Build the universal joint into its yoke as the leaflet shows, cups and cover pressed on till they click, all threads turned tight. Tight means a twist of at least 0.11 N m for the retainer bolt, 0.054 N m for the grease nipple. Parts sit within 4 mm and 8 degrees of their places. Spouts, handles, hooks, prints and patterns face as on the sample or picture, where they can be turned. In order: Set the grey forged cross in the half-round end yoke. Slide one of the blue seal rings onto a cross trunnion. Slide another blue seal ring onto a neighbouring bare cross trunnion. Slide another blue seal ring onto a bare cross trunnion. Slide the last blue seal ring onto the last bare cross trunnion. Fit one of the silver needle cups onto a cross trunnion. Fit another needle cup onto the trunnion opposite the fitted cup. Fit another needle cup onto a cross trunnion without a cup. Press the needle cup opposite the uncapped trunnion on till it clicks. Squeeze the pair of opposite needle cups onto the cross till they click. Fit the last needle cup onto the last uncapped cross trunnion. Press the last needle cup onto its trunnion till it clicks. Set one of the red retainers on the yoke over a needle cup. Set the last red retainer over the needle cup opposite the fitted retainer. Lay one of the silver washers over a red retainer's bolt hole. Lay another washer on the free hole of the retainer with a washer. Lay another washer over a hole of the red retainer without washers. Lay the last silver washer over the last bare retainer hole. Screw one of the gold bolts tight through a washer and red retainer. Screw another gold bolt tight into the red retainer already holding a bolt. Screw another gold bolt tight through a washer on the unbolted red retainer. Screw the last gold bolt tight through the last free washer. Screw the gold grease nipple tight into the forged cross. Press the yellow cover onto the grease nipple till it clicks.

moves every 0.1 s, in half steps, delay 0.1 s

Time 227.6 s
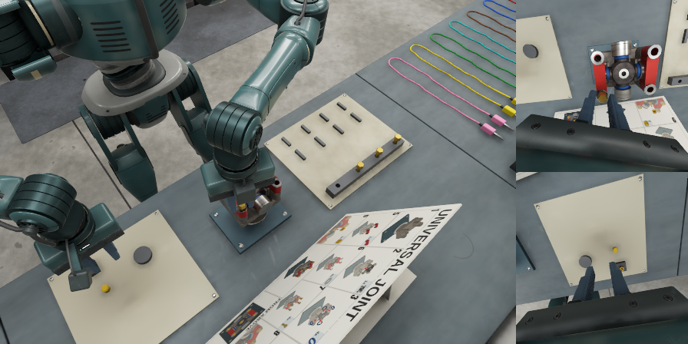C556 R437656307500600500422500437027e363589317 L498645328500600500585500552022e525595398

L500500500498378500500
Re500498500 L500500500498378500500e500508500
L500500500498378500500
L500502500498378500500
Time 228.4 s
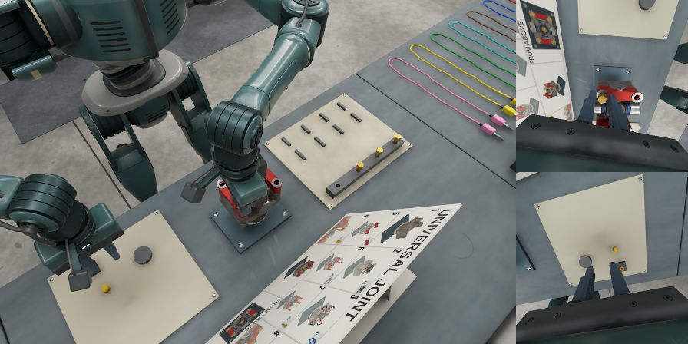C556 R437656307500600500422500437027e363589317 L498645328500600500433500575022e526596398

L500500500500378500500
L500500500500378500500
L498500500498378500500
L500500500498378498500
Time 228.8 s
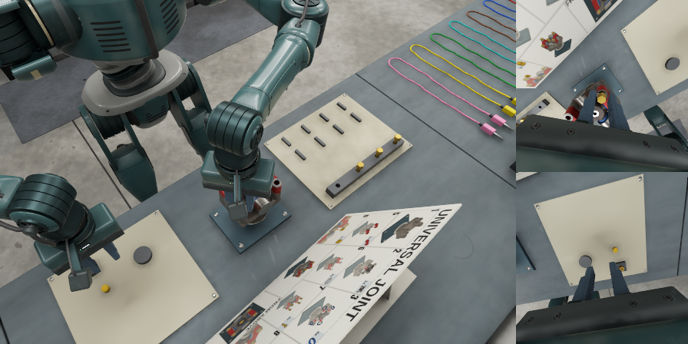C556 R437656307500600500422500437027e363589317 L497645328500600500400500497022e526596398

L500500500498378498500
L500500500498378500500
L500500500498378500500
L502500500498378500500
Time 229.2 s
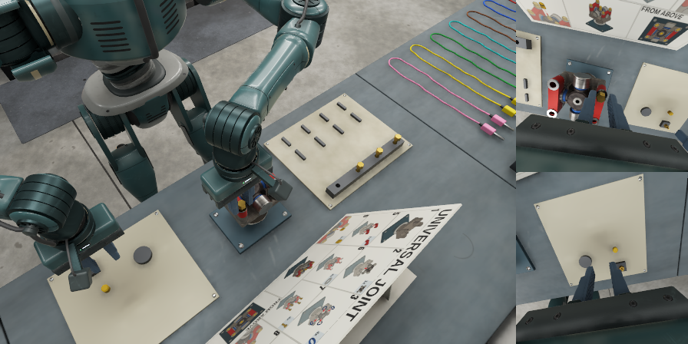C556 R437656307500600500422500437027e363589317 L497645328500600500438500422022e526596398

L500500500500378500500
L500500500500378500500
L500500500498378500500
L500500500498384498500
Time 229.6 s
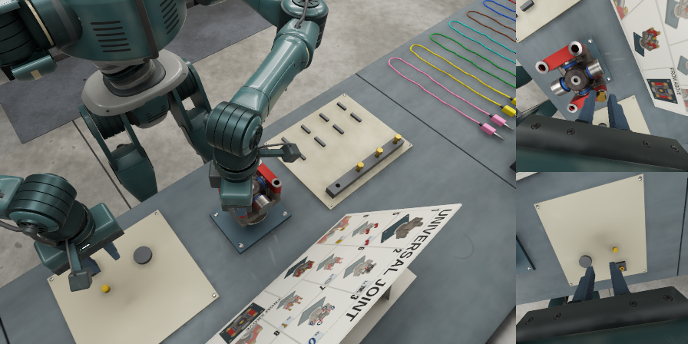C556 R437656307500600500422500437027e363589317 L497645328500600500520500402022e525597398

L500500500500424500500
L500500500500470500489
hold
hold
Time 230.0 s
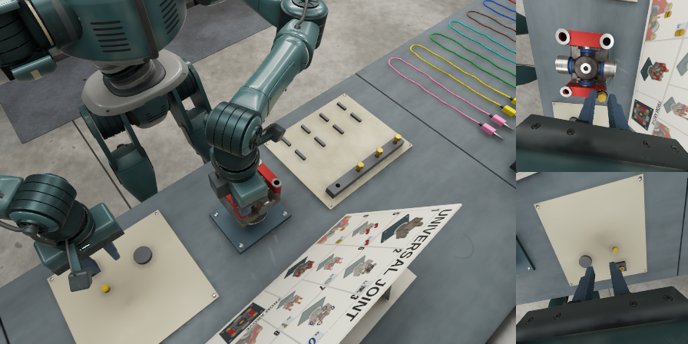C556 R437656307500600500422500437027e363589317 L497645328500600500551500414015e525597397

hold
L500500500500508500500
L500500500500550500497
L500500500502594500497
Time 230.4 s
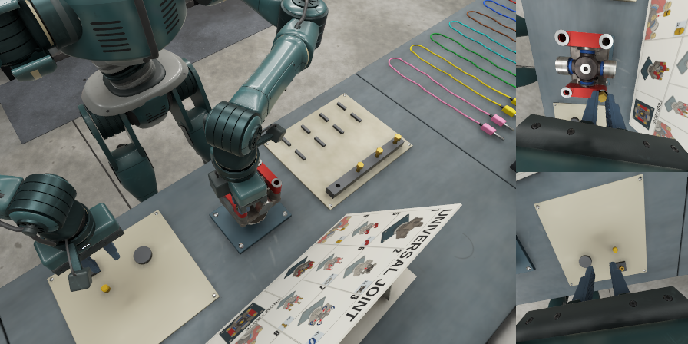C556 R437656307500600500422500437027e363589317 L497645328500600500539500408014e525597398

L502500500502616500497
L502500498502620500500
L502500498502622500500
L502500498502624500500
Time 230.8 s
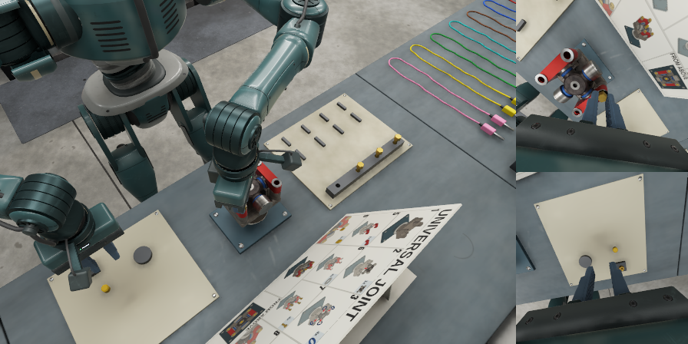C556 R436656307500600500422500437027e363589317 L497645329500600501457501410014e525596398

L500500498500622500500
L500500496500622502500
L500500496502622502500
L500500496500622500500
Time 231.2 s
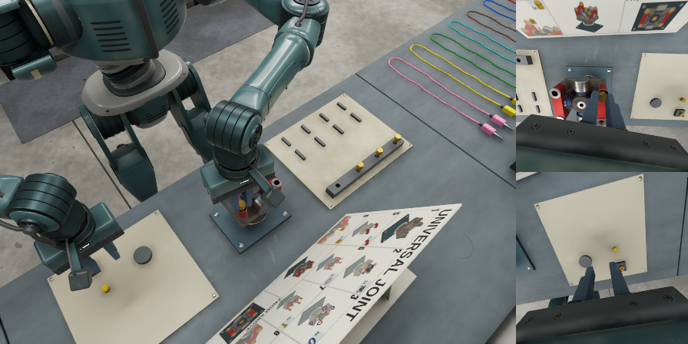C556 R437656307500600500422500437027e363589317 L498645329500600501403500475014e526596398

L500500496500622500500
L498500496500624502500
L498502496502624502500
L498502496500622502500
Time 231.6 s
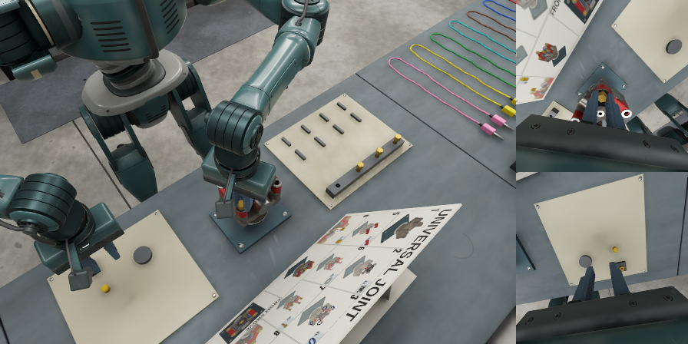C556 R437656307500600500422500437027e363589317 L498645329500600500419500558014e526596398

L496500496500622502500
L496500498500624502500
L496500498502624502500
L496500498502622500500
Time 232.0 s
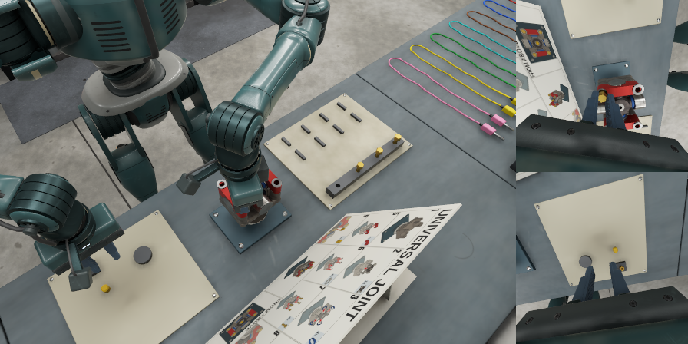C556 R437656307500600500422500437027e363589317 L498645329500600500492500600014e526595398

L496500498502622500500
L496500500502624502500
L496500500502624502500
L496500500502622502500
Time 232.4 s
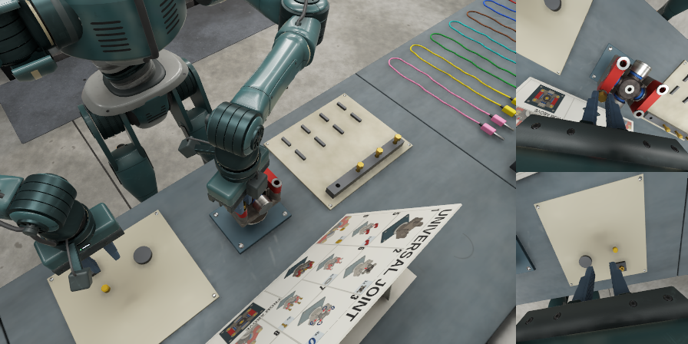C556 R437656307500600500422500437027e363589317 L498645328500600500572500570014e526595398

L496500500502622500500
L498500500502614500500
L498500500502576500500
hold
